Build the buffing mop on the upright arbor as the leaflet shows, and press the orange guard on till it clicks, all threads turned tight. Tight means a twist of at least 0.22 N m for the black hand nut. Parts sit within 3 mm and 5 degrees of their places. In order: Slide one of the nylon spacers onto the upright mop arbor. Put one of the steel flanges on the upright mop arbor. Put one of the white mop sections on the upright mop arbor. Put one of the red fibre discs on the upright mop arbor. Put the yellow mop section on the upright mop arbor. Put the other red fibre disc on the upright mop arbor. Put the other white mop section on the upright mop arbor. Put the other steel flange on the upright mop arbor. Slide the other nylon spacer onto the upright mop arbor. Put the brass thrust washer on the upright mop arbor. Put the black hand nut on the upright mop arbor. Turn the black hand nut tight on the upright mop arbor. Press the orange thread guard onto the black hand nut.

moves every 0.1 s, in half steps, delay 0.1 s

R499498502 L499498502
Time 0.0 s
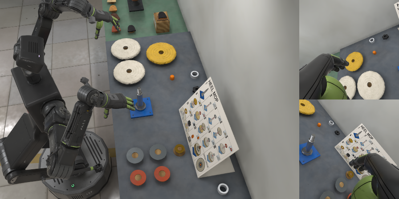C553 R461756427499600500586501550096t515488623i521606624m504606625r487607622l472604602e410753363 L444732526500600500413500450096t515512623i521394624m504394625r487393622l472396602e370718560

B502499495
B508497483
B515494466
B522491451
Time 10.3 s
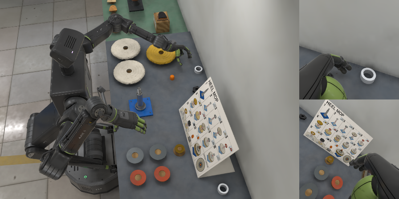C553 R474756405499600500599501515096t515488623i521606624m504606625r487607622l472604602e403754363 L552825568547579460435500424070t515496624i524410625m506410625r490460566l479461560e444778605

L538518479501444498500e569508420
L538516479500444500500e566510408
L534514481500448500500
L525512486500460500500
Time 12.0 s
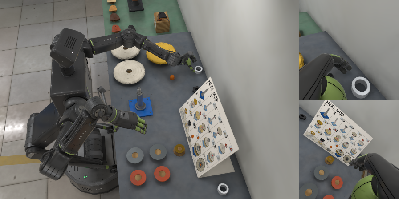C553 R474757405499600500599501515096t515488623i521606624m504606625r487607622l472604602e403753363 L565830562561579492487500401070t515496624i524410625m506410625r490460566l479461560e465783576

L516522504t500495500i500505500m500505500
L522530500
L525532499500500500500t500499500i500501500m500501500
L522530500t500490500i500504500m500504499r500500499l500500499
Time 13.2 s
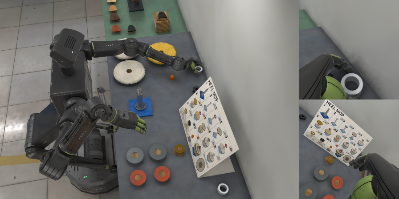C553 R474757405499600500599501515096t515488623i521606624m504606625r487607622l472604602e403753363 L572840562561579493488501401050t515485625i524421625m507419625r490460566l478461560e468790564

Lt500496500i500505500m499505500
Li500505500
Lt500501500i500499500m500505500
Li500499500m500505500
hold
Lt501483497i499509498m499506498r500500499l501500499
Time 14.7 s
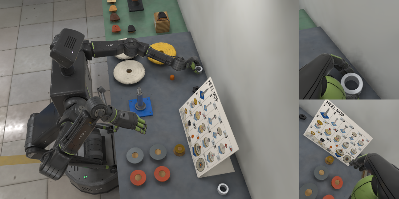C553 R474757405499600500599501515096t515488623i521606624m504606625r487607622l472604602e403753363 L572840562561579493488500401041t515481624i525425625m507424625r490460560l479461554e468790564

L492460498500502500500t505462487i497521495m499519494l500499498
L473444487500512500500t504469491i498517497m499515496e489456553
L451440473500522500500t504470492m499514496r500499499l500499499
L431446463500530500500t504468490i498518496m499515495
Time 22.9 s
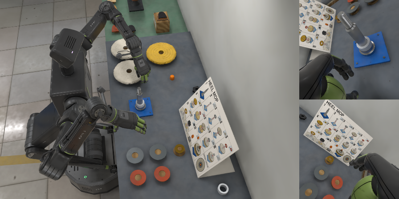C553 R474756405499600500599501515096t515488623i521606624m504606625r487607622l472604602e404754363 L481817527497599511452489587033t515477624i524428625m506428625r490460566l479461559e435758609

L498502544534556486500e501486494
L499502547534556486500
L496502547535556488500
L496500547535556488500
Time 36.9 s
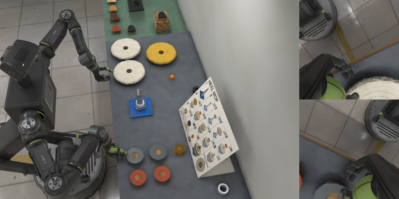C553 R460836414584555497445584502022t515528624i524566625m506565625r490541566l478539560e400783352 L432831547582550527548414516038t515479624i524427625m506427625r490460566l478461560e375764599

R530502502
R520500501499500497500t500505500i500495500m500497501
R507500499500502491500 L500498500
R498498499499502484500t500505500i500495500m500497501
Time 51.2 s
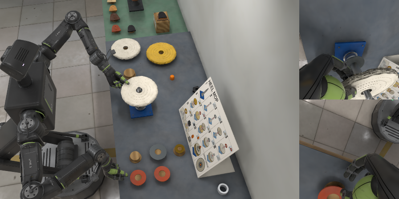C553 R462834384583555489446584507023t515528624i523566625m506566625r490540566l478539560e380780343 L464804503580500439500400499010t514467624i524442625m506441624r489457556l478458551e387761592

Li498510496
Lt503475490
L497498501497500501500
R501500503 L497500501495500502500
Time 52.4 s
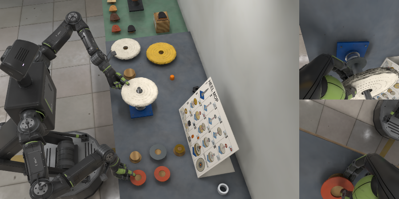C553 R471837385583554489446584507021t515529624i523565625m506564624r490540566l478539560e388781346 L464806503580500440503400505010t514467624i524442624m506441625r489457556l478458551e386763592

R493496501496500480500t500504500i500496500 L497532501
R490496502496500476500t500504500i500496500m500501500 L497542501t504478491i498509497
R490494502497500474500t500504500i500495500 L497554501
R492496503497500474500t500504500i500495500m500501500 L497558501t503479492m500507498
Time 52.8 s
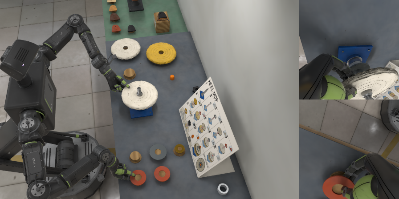C553 R471836385590543488457590505011t515535624i523560625m506562626r490540566l478539560e384781345 L464814503580499440503400506010t514467624i524442625m506441625r489457556l478458551e388769592

R493498501496500480500t500504500i500495500 L499550502
R495500502498500486500t500504500i500495500 L499538502
Rt500504500i500495500 L499520502t503480493
R499502502499500497500t500501500i500499500m500499500 Li498509497
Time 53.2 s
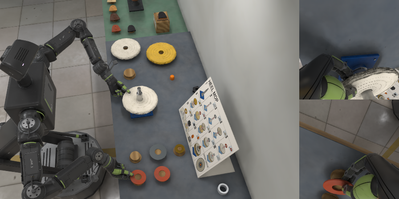C553 R470835385595529488472596504004t515539625i524555626m506561625r490540566l478539560e380782343 L464825503580499440503400506011t515467624i524441625m507440625r489457556l478458551e389777592

R500502500t501508497i499496498m500497499r500500499l500500499 Lt503481493
Rt502516493i498493496m500493497r500500497l501500497 Li498508497m499506498
R500500500t503521490i497490495m500492496
Rt502519492r500500497
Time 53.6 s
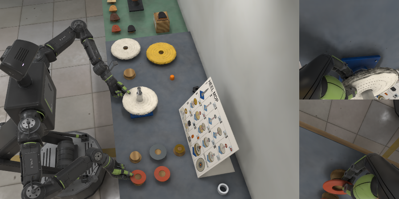C553 R470835385595528488472596504000t515541624i524554626m506558624r490540565l478539559e380782343 L464826503580499440503400506011t515467624i523441625m506441625r489457556l478458551e389778592

Ri497488495r500500497l501500497 Lt502485495i499506498m500505498
Lt501495498i500502499m500502499
Rr500500497 Lt500501500i500499500m500499500
Rt503519492r500500497l500500498 Lt500503500i500497500m500497500
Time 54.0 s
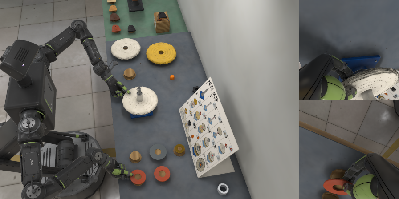C553 R470835386595528488472596504000t515542623i523554625m507557624r490540561l479539555e380782343 L464826503580499440503400506011t514467624i523441625m506440625r489457556l478458551e389778592

Lt500504500i500495500m500495500
Rr500501497l500500498 Lt501507500i500491500m500491500r500502504l501502502
Lt501505500i500493500m500493500r500501503l500501503
Lm500496500r500502507l501502506
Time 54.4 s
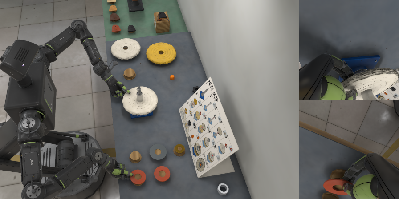C553 R470835386595528488472596504000t515542623i523554625m507557624r490540558l479539553e380782343 L464825503580499440503400506021t514472624i523436625m506435625r490457556l478458551e389778592

R498496499499500497500r500501499l500501499 L496500503t500504500i500495500m500496500r500500504l500501504
R498484499499500493500 L483500512t500504500
R499468502498500486500 L470500521r500500502l500500502
R499450506497498479500r499501499l500501499 L461500529r500500502
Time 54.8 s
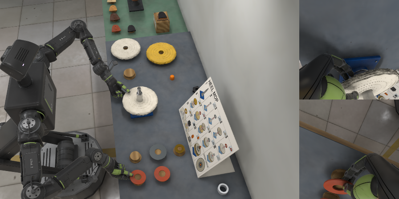C553 R470834385596526488474597504000t515542623i523554625m507557624r490541557l479540552e379782343 L463826504580499440503400506033t515477624i523429625m506429625r490459562l478461557e388778593

R497442514497494479500 L457498532503500504500t500502500i500499500m500499500
R499444542497486483500 L464488527511500510500m500499500r500500502l501500501
R503450571499478488500 L473480522521500515500l501500501
R505456588500474496500 L481476524525498521500r500501501
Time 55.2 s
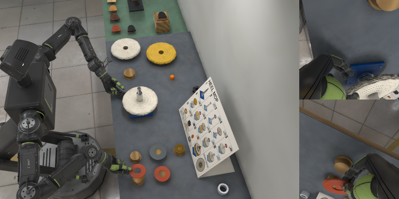C553 R470823390599512492488599501000t515542623i523554625m507558624r490542556l478541551e376781343 L455825510580504440506400502037t515479624i523427625m506427625r490459564l478461558e380775598

R505460592501472498500 L491476531524492523500r500501501l500500501
R504462594501470498500 L511482555517480520500
R504462594501470498500e551486519 L532492579508468515500e486474502
R503460596500470500500 L542496590503462513500
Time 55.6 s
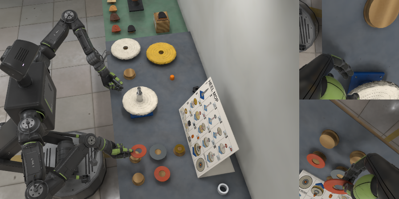C553 R471814410599509513491600500000t515542623i523554625m507557624r490542556l478541551e386781345 L453822518582525448522403487038t515480624i523427625m506427625r490460566l478461559e379763597

R503460596498470499500 L544498591501460512500
R504462594499470497500 L542498590501460512500
R505462592501470498500 L543496589502462510500
R505460592501470498500 L545496590504462511500
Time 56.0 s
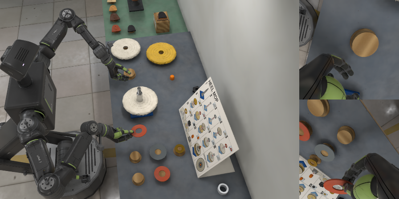C553 R472806432593509535492600497000t515542623i523554625m507557624r490542556l478541551e398777351 L463822539590534473534406495038t515480624i523427625m506427625r490460566l478461560e377761597

R504460594501470498500e555474541 L545496590504460511500e518488487
R504462594501472498500 L544496587502460510500
R504460594501472498500 L544496587502460510500
R504460594500470500500 L543498589502460510500
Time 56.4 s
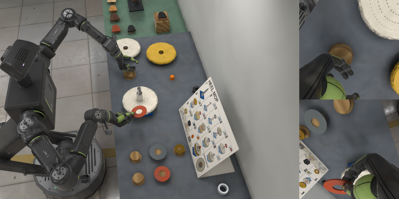C553 R473798453584508554493600496000t515542623i523554625m507557624r490542556l478541551e410773360 L473822559591541501541409504038t515480624i523427625m506427625r490460566l478461560e380760595

R504462594500470500500 L546498588502462510500
R505474592501470498500e542482555 L540514581502466510500e542506474
R506484586501472498500e538488553 L534528566503470508500
R504494567501478498500e529494544 L520536541503480504500
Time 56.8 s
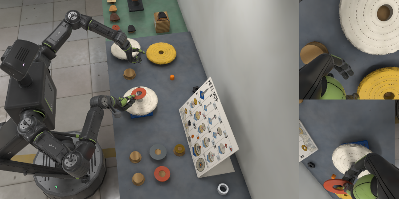C553 R474791474569508572495600495000t515542623i523554625m507557624r490542556l478541551e421768372 L483824579583549526546413516038t515480624i523427625m506427625r490460566l478461560e387760591

R501502543501486498500 L505534516502492501500e514532498
R496502521501492498500 L498520504
R497500505
hold
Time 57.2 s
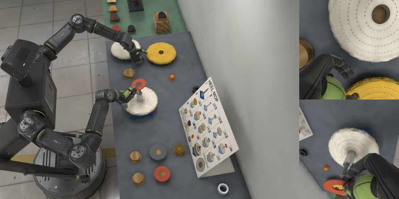C553 R474791486561507579496600494000t515542623i523554625m507557624r490542556l478541551e425768379 L486831586579550534546414520038t515480624i523427625m506427625r490460566l478461560e391765589

hold
hold
Rt504518492m499494498r500501500l500501500
R497498496 L499496497
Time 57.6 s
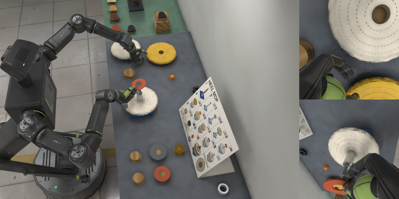C553 R474791486560507579496600494000t515542623i523554625m507557624r490542556l478541551e426768379 L486831585580550534546413519038t515480624i523427625m506427625r490460566l478461560e391765589

R496500494 L500496496
hold
hold
hold
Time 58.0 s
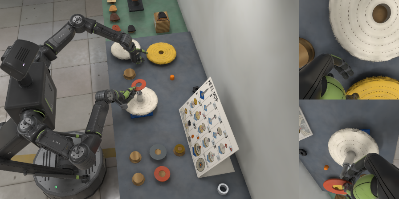C553 R474791485560507579496600494000t515542623i523554625m506558624r490543556l478542551e425768378 L486831585580550534546413519038t515480624i523427625m506427625r490460566l478461560e391765589

R498502499503500508500
R498506499504500515500
R499510497504500520500
R498516499505500521500
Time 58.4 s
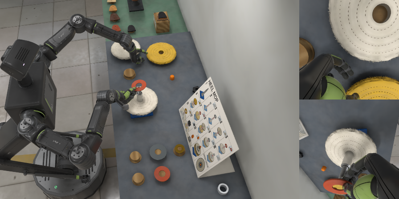C553 R474792485560510580489599496000t515542623i523554625m506558624r490543556l478542551e425768379 L486831585580550534546413519038t515480624i523427625m506427625r490460566l478461560e391765589

R498532499505500516500
R498546499504500511500
R499550497
R499542497
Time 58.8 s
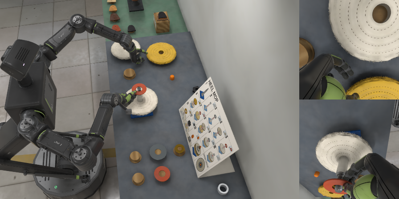C553 R474801485559514580478597499000t515542623i523554625m506558624r490543556l478542551e426772379 L486831585580550534546413519038t515480624i523427625m506427625r490460566l478461560e391765589

R498524499
hold
hold
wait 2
R496508498 L511506501
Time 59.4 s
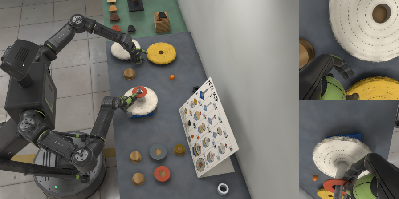C553 R474805485559514580478598499000t515542623i523554625m506558624r490543556l478542551e426775378 L486831585580550534546413519038t515480624i523427625m506427625r490460566l478461560e391765589

R496518498 L523514503
R499524497 L532514507
R498526499 L537506512
R496524498501500498500 L533500514
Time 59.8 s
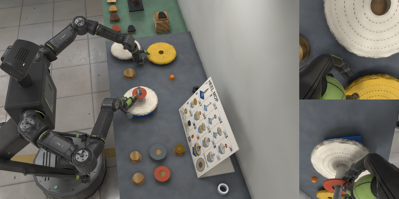C553 R474809485559514580478597499000t515542623i523554625m506558624r490543556l478542551e426777378 L491833586580550534546413519038t515480624i523427625m506427625r490460566l478461560e395768586

R496520498 L526498511t500494500i500505500m500506500
L513496504503500495500t500488500i500511500m500512500
R498502499 L500496500505500489500m500512500
L492494498507500481500t500489500i500511500m500507500
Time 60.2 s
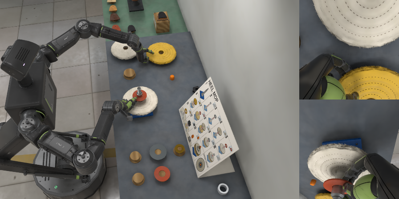C553 R474813485559514580478598499000t515542623i523554625m506558624r490543556l478542551e426779378 L497834588580549534545413519028t515475624i524431625m506432625r490460566l478461560e399770583

Rt503518493i498487495 L490494497510500476500t500497500i500504500m500505500
L489496495510500476500t500501500i500499500m500501500
L489496495510500476500t502486495i499505498m500508497r500500499l501500499
L491496496510500476500t504471488i498513495m499513493r500500497l501500497e482512518
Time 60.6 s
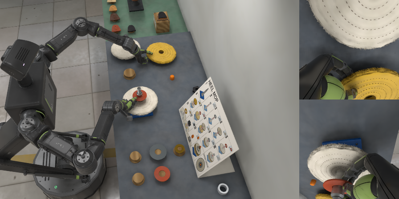C553 R474813485559514580478598499000t515541624i524553625m506558624r490543556l478542551e426780378 L496833588587533537531406513015t514469625i524439625m506439626r490460566l478461560e394769587

Ri496490495 L492496494510500476500t505463482i497518493m499518490
L493496496507500481500t505465482i497518493m499518490r500500497
L495494497504502487500t505464481i497519492m498519490r500500497l501500498
Ri498488495 L496494498504502493500t504465482i498517493m496518491l501500498
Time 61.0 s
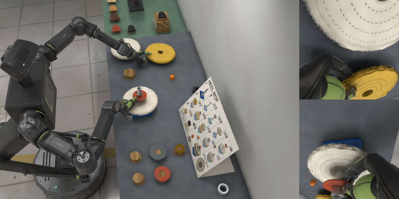C553 R474813485559514580478598499000t515541624i523553625m506557624r490543556l478542551e426780378 L494832588591516539515401506010t515466624i523440625m509441624r490460563l479461557e391771591

L497496496502500496500t503466483i498514494m495516492r500500497l500500498
Lt503470486i497512495m496514494r500500497l500500498
Lt504473488i498511496m502511495l500500498
Lt503475490i498509497m499510496r500499497l500499498
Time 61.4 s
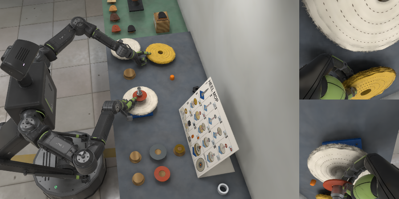C553 R474813485559514580478598499000t515541624i525553625m506558624r490543556l478542551e426780378 L494831587591513539512401505010t514467624i524442624m506442624r490460560l479460554e390772591

Lt503477491i499509497m500509496l500499498
Rt502514495i497492497m500496498 Lt503479492i499508498m500509497
R500498500493498501500t501505498i499497499m500498499 Lt502480492m500508497r500499499l500499499
R500500500487498504500t500499500i500501500m500501500 L498494499l500499499
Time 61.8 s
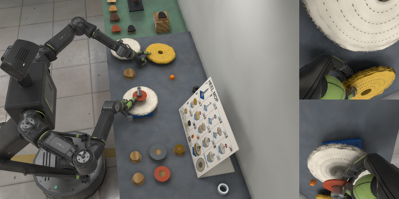C553 R474813485558514580478598498000t515541624i525553625m506558624r490543556l478542551e426780378 L494831587591513539512401505010t515467624i524441625m506441625r490459557l478459552e390772591

R501500503479498507500t500497500i501503500m500503500e515472528 L502478501502500496500t502480493r500499499
R502500505473498509500t500496500i501505500m500506500 L504458500503502495500i498508497r500499499
R501500507471498508500t500490500i500511500m500511501r500500503l501498502 L499438488503506495500t502479492r500498499
R499502506469498509500i499509500m500511501r500499504l500499503 L492426471502510496500
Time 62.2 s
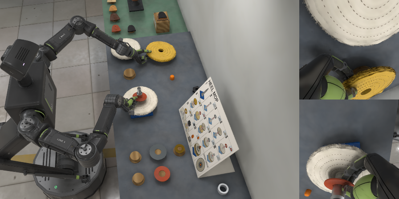C553 R474814486556531577473594481006t515538624i526557625m506561624r490543556l478542551e429774384 L495826587592511538510401504011t515467624i523441625m506442625r490458556l478459551e389770592

R499502506471496508500t500490501i498506500m500510501r500498507l500499504 L483426449502518496500
R501502507473496509500t499491501r500499504l500499503 L474432431499526497500t502477491i499509497m500509497
R498504504479498507500t498491501i499500500m500505500r500501504l501498504 L470436427499528497500t502476490m500509496
R493506496485498504500t498491502m500505501r500500502 L471436425501528498500
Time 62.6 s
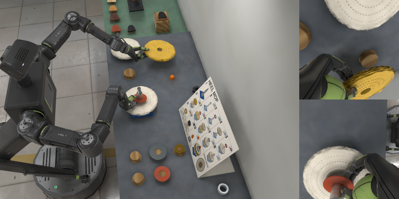C553 R474815486552550570468587461018t517533623i524565625m506568625r490541562l478540555e432769393 L490810574597509523508400503010t515467624i523441625m506442625r490457556l478459551e384764594

R481500479t497491502r500500502l501499503 L471438425501528498500
R471494461501502498500t498495501i500501500m500500501r500498503l501500502 L470436422499528497500e479468501
R478490433506516496500t500505499i500498500r500499501e471494436 L466438420499528497500e483472498
R491490411506530496500t501514497i499495499m500495499r500500499l500501499 L465442413501530498500
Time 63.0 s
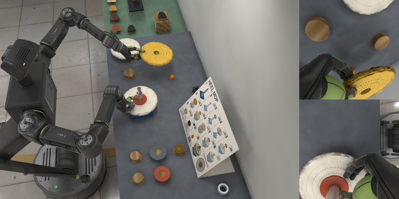C553 R470815480553552567468585459027t515525625i524565625m506569625r490540566l479539559e431767390 L484798558600508502508400501010t515467624i523441625m506441624r490457556l478459551e379758596

R509492402503540499500t502520495i499491498m500493498r500500497l500500497 L466456411501532498500
R521498401499546502500t502517495r500500497l501500497 L467466410499534497500
R525500401499548502500t499492502i501505501m500500501r500500502l500500502 L467480410499534497500
R524502403499550502500r500500502l500500502 L465490409499534497500
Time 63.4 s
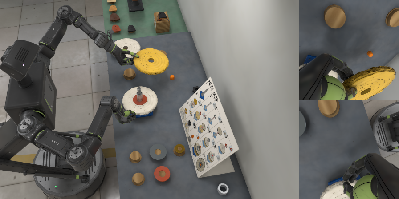C553 R474814458571551548457586472000t517544620i523557624m506562623r490540563l479539556e424767376 L477789537597507478507400499010t515467624i523441625m506441624r490457556l478459551e377755595

R527502402499550502500l500500503 L463496405499536497500e513490488
R527506402499550502500t500494501r500500501 L464500406501534498500
R526510403499548502500e478504473 L466502411501532498500
R528514404501548503500e481502479 L468502417498532499500
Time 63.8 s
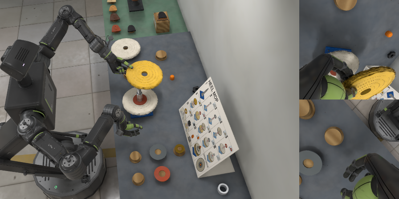C553 R481816435583552519449585490021t515529624i524565625m506565625r490540566l479539559e418768368 L469789516589506454506400497010t515467624i523441625m506441624r490457556l478459551e380752593

R528518404499550502500 L474500436498526499500
R527522406499548502500 L483500458499518497500
R526522408499548502500 L490498479
R526524408499548502500
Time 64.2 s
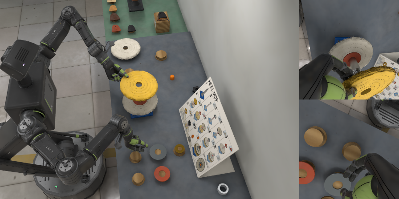C553 R487821413583554488447584509021t515529624i524565625m506565625r490540566l479539560e414770364 L464790503580505440504400497010t515467624i523441625m506441624r490457556l478459551e384752590

R526534417499542502500
R522546430499536502500
R513548457498522499500e504514502
R504540484498508499500e502510501
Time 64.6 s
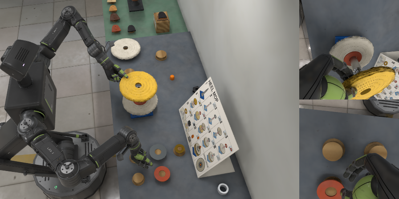C553 R493830395575555463450583524021t515529624i524565625m506565625r490540566l479539560e414773363 L464790502580505440504400497010t515467624i523441625m506441624r490457556l478459551e384752590

R499522497e502506501
Re500502500 Li499510496m499508497
R498496504501500498500 L497498501
hold
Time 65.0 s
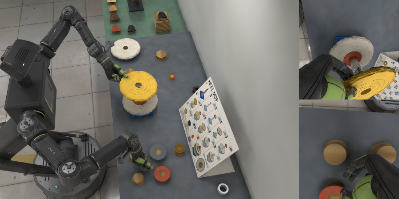C553 R493834394575555462451584525021t515529624i524565625m506565625r490540566l479539560e414775363 L464790502580505440504400497010t515467624i524441625m506441625r490457556l478459551e384751590

hold
Lt502475490m500509497
Lt502474489
hold
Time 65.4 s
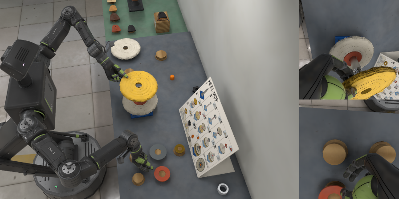C553 R493834394575555462452584525021t515529624i524565625m506565625r490540566l479539560e414775363 L464790502580505440504400497010t514467624i524441624m506441625r490457556l478459551e384752590

R496496503 L496498503t502475490
hold
Lt503476491i498509497
hold
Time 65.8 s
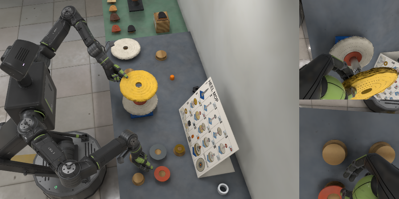C553 R493834394575555462452584525021t515529624i524565625m506565625r490540566l479539560e414775363 L464790503580505440504400497010t514467624i524441624m507441625r490457556l478459551e384752590

Lt503477491
L499502502496500498500t503478491i498508497m499509497
L498512504491500496500t502479492m499508497
L498530504487500494500
